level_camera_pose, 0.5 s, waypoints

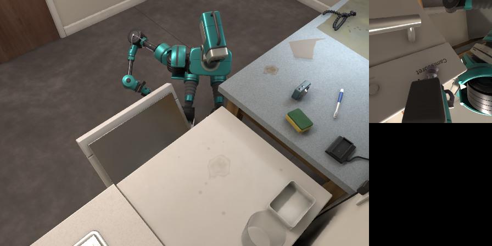R -125 1230 1057, 89 36 -28, 31 -5 95, 40. Camera 1870, 2 82 58, 100 -3 0
R469808514589536472531495595040

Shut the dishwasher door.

R487791495589535472531495595040
